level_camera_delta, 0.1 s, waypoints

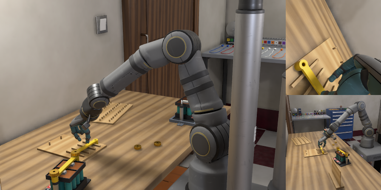R -221 520 1141, 13 97 22, -86 0 50, 12, tips 13 22 104, 13 56 105, 5 37 62. Base. Camera 573, -1 30 95, 100 3 0

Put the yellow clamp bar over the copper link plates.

R500504502501501500501t500500500i500500500m500500501 B501501500
